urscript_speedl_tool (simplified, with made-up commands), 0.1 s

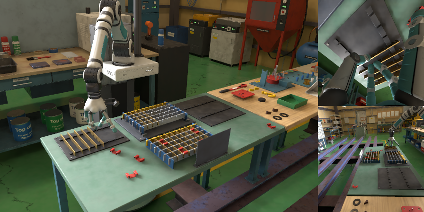R -280 637 1159, 1 100 1, -81 1 -59, 14, tips 0 -15 147, 113 -37 129, 9 12 147, -9 12 147, -113 -36 129. Base. Camera 703, 1 41 91, 100 -3 0

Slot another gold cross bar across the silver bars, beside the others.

speedl(in_tool([0.002, 0.027, 0.060, 0.00, 0.00, 0.00]), a=5)
rq_move(232)
set_thumb([0.000, 0.000, 0.000])
set_index([0.000, 0.000, 0.000])
set_middle([0.000, 0.000, 0.000])
set_ring([0.000, 0.000, 0.000])
set_little([0.000, 0.000, 0.000])
set_base([0.000, 0.000, 0.00])
